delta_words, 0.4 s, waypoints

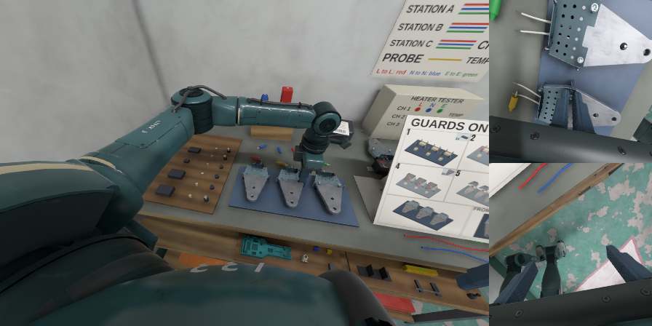R 434 341 36, 0 100 0, 87 0 -49, 110. L 189 394 356, 1 100 1, -17 1 -98, 8. Base. Head 29 43. Camera 450, 0 68 73, 100 0 0

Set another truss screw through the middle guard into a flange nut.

R right 0 L down 6 close 8
